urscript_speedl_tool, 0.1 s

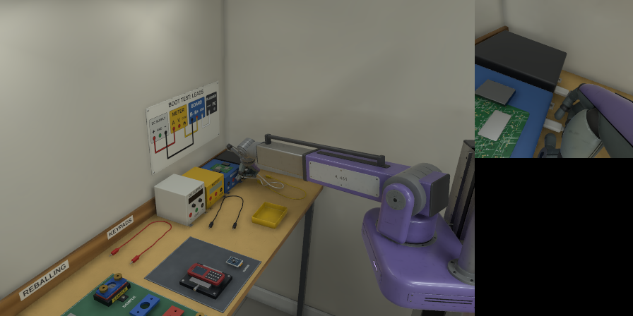R 22 817 1570, -36 93 7, 56 16 81, 9, tips 17 27 105, 18 67 105, 6 36 86, -9 31 75, -18 32 68. Base. Camera 845, 0 41 91, 100 0 0

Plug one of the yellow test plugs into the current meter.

speedl(in_tool([-0.012, 0.005, -0.058, -0.08, 0.00, -0.03]), a=5)
rq_move(234)
set_thumb([0.000, 0.000, 0.000])
set_index([0.000, 0.000, 0.000])
set_middle([0.000, 0.000, 0.000])
set_ring([0.005, 0.005, 0.015])
set_little([-0.002, 0.014, 0.024])
set_base([0.000, 0.000, 0.00])
